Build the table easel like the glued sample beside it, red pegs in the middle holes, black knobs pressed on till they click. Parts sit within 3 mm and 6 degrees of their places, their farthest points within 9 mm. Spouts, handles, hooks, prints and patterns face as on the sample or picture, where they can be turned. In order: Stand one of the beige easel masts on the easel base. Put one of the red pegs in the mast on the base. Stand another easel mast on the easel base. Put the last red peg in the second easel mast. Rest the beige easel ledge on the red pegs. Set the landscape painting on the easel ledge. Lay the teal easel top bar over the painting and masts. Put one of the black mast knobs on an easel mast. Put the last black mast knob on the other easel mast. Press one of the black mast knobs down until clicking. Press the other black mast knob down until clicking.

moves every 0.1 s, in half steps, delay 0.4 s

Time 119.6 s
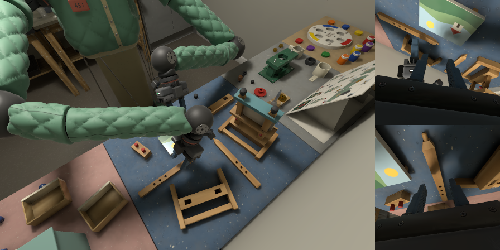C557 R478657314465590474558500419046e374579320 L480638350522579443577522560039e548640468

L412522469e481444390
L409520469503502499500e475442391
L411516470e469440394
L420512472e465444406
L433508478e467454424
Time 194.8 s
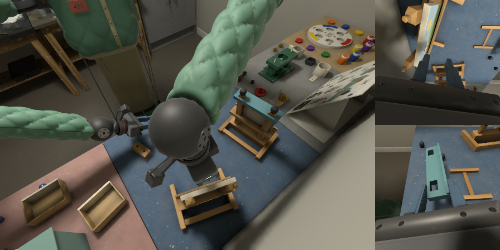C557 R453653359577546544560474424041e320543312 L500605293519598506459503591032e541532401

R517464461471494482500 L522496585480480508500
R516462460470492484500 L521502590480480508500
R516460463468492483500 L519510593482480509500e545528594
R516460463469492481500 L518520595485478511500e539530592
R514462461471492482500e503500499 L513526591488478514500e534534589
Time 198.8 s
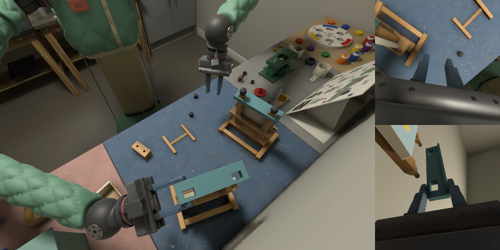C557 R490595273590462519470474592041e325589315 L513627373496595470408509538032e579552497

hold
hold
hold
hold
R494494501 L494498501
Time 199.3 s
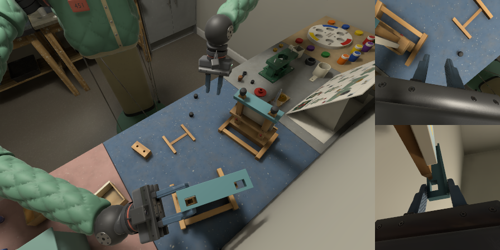C557 R491597271588456518472483594041e330594316 L513627373496595470408509538032e579552497

hold
R494494501499500497500
L497496501
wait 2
R498500503500498500500 L492504504501498498500
R498504503502498501500 L487512508503496499500
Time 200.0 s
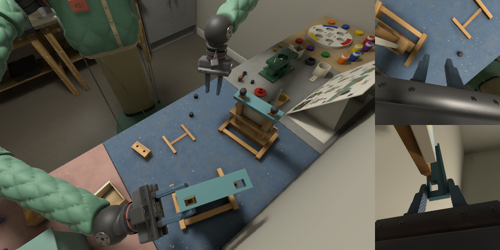C557 R490597271588456518472483594041e330594316 L513627373497595470408509538032e579552497

R498512503502498501500 L478526511503494502500
R497520505503496499500 L468538515502492504514
R497524508 L459554518501490506500
R497526508502498501500 L451568522498488506500
R495530507502500501500 L445570523494488505500e499526470
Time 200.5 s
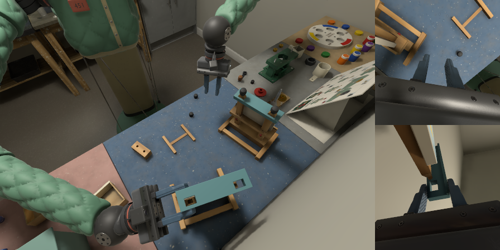C557 R490598271588456519471482594041e330594316 L512629374497596471407508537032e579552495

R493530507 L449564521490488508500e499528477
R493530507 L453558519487490508500e500530486
R495522507 L461548514485492507500
R498520506 L472532510488494506500
R497514505 L483518508492496504500
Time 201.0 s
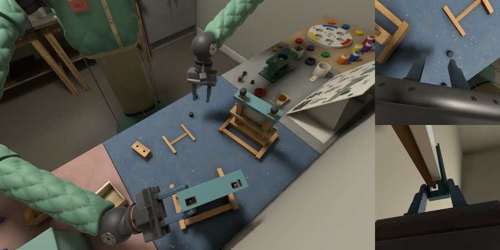C557 R490606272588456520469481593041e331597317 L501645378495595470404504527046e579558490

R495508504 L491508503
R496502502
R497500501
hold
hold
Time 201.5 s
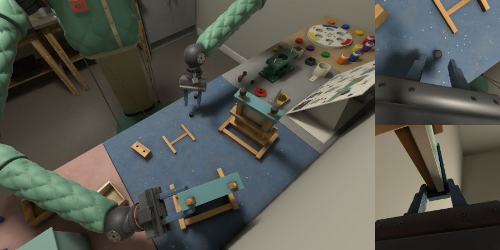C557 R490613274588456520469480593041e332601318 L492657381492591459402500520046e579565490

hold
R496498502499500502521
hold
hold
hold
hold
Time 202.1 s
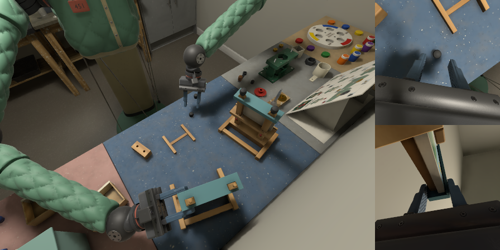C557 R490614274587456519469480593041e332602318 L492657381492591459402500520046e579565490

hold
hold
R490500500 L497504501
R482504498 L497512498
R473508496 L496520495
R469510496 L496526492
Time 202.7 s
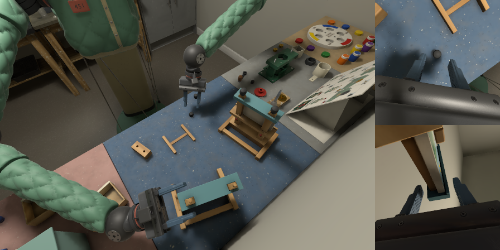C557 R489614274588456520469481593062e332602318 L492657381492591459402500520046e579565490

R467512495 L494534491
R472510495 L496534492e497514469
R478506497 L496524495e498508474
R486502500 L497514498e499504480
L498508499
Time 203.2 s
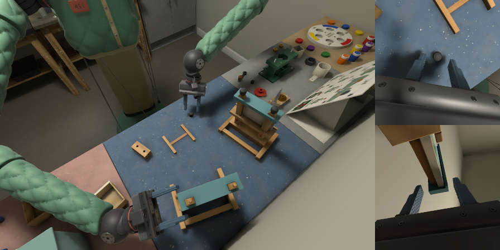C557 R484616272588456520469481593062e328603318 L491663380492591459402500520046e578567487

hold
L497498501
L497498501500500500460
L497498501500500500460
L497496501500500500460
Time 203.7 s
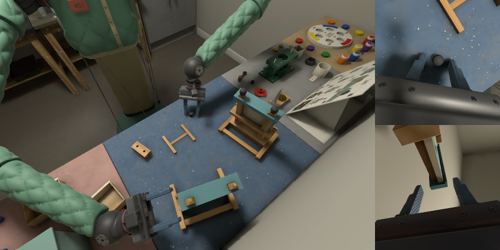C557 R480618272588456520469481593062e325603319 L491669378492591459402500520046e578570483

L497496501500500500472
hold
hold
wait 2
R492502509499502504500 L498492503
R488506518497504508500 L499484502
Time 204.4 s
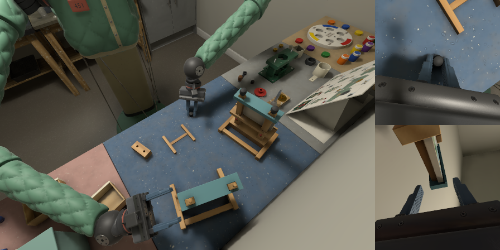C557 R480618272588456520469481593062e325603319 L491669378492591459402500520020e578570483

R482510526496508512500 L498470496
R477516533496512519500 L501458488
R477518537495516525500 L505452475500498500500
R477518540494516530500 L509448458502498501500e498472464
R481518535496516531500 L512448443504496501500
R482516529495516533500 L517446429504496501500
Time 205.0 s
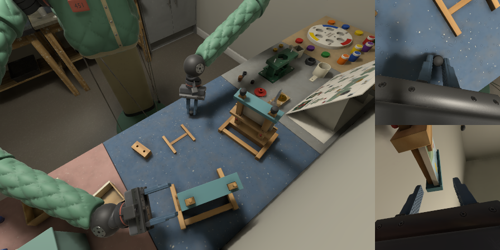C557 R478621276592464516475480595062e319602319 L491665377491591459402500520020e578569484

R486514527496514534500 L517450426504496501500
R489510524497514532500 L518450428503496499500e494476442
R490508522497514532500e496482495 L517448426503496499500e491472438
R489508519497514532500e497460491 L517446426502494501500e489474439
R489506516497514532500 L517448426503494502500
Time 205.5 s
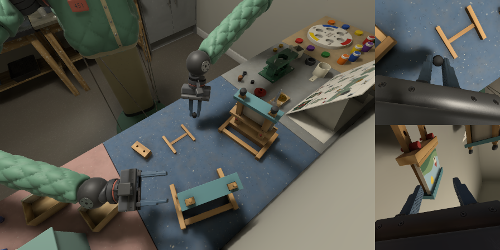C557 R473626285600492502496481598062e302598320 L495651363492592461401498517020e578562477

R490508518499514533500 L517450429504496501500
R490510518498514535500 L517450429503496499500
R490508518498514535500 L518444425503496499500e483478437
R489506516498512535500e532426478 L515448428503496499500e481476436
R489506516499512533500e539420478 L516450431503496499500e479482439
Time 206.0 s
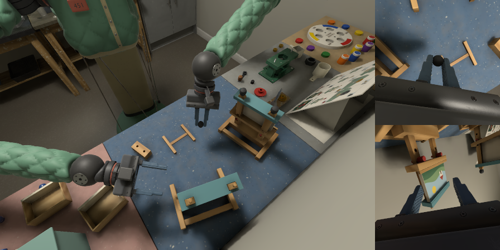C557 R471630290597522489515485598062e296590319 L501638342492593464401496512020e576554463

R489504516501512534500e542428481 L518448428503494502500e477482435
R489506516501512534500e547440484 L517448426504494501500
R489504516499512533500e549438485 L515448428503496499500
R488504518499512533500 L515450428503496499500
R485504519499512536500 L517448429503496499500
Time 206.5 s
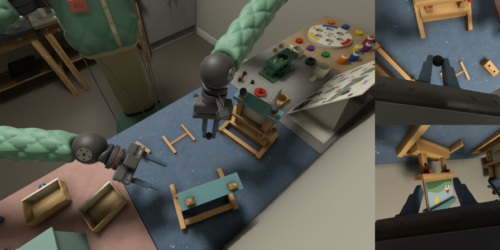C557 R468632294582552476531494595062e300575316 L506625322493594467400495508020e572548450

R485504521499512536500 L517444426503496499500
R487504523501512534500 L517448429502496501500
R486502524501512534500 L516450431502496501500
R486500524501510534500 L514456437503496499500e460488434
R485500526499510533500 L510458446503496499500
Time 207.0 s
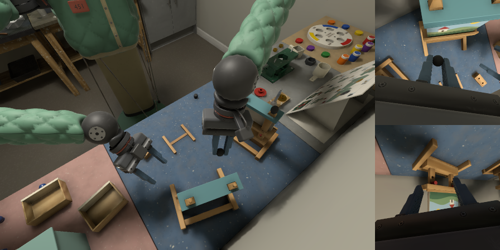C557 R465634298559574468542506591062e310559312 L512611301494595471400495504020e565543435

R483500532501510534500 L506468463
R483500539502510536500 L503482478500498500500
R485498550502508533500 L501490491
R484498562503506534484
R484498569505502532500
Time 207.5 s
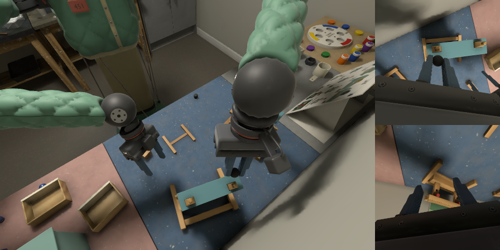C557 R462636304528589463547521586062e326546311 L516600284493596474400493500020e557538421

R487496576505500525500 L496496502
R489494583506498519500
R491494591509494516500
R495494596509490508500
R499494597509490501500e529506503
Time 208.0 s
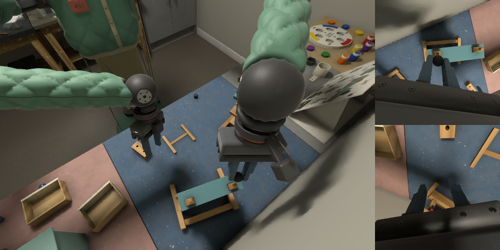C557 R458636320498594465543533584046e343538313 L517598282493596473400493500020e556537419

R503494594511488495500
R506492597511486491500
R510494594511486488500
R512494588511486484500
R515494588512484479500
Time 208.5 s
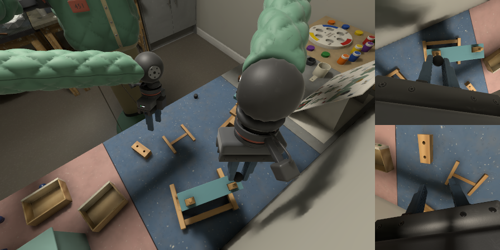C557 R458635345493595471534530589046e353536315 L517598282493596473400493500020e556537419

R516492589513482475500
R520494587512482472500
R522494581510484471500
R522496578509486472500
R524498577509488472500
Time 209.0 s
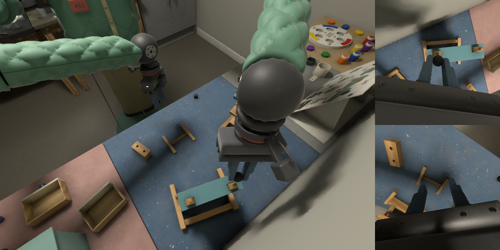C557 R461634370511598481523516596046e356540314 L517598282493596473400493500020e556537419

R527502577508490478500e523540501
R529506574505492486500e543534508
R536512575503496492500
R542520573
R546532561
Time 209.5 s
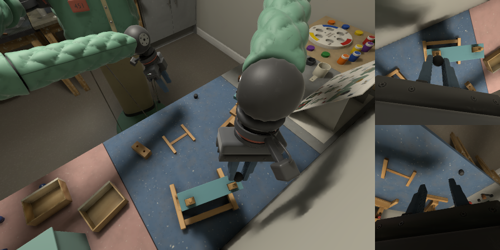C557 R468633392537593493512502599046e358551314 L517598282494596473400493500020e556537419

R550544544
R551554521
R550558501
R541556489
R533546484
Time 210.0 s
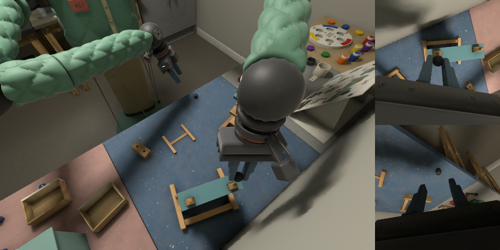C557 R480640410542591496510500600046e377560319 L517598282493596473400493500020e556537419

R522532486
R512520486
R505508493
hold
hold
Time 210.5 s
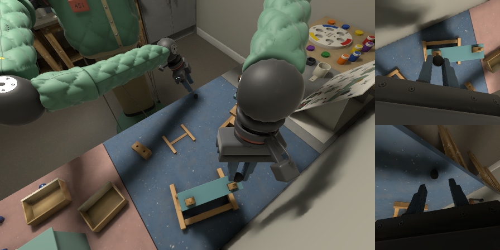C557 R493655409542591496510500600046e387571324 L517598281494596473400493500020e555537418

hold
R499502502
R500508500
R503516499
R504524501
R507532500
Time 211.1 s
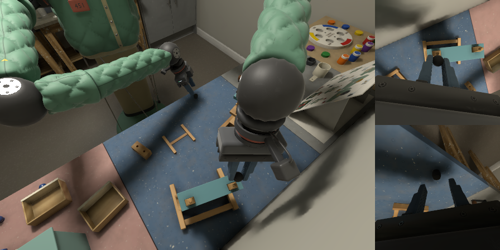C557 R494657408542591496510500600046e387573324 L517598282493596473400493500020e556537418

R508534498
R506528499
R503518502
R502508501
R499504502
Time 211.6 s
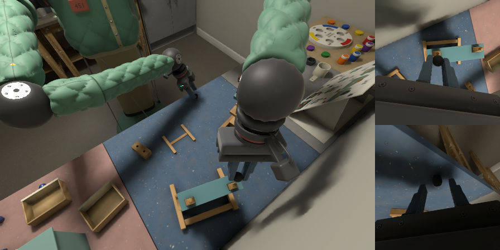C557 R496664407542591496510500600046e388577325 L517598282493596473400493500020e555537418

R499500502
hold
R497496501498500499460
R496498502498500499460
R496498502500500500460
